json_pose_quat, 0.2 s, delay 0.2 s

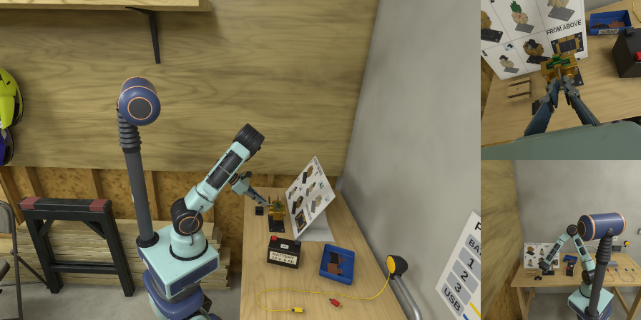R 485 55 987, 55 -50 -66, -67 -74 0, 12. Camera -343 -733 1781, 58 68 -44, 76 -64 2
{"arm": {"position": [0.485, 0.055, 0.987], "rotation": [0.149, 0.851, -0.327, 0.383], "gripper": 0.012}}

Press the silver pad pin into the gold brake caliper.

{"arm": {"position": [0.509, 0.032, 0.987], "rotation": [0.149, 0.850, -0.328, 0.384], "gripper": 0.000}}
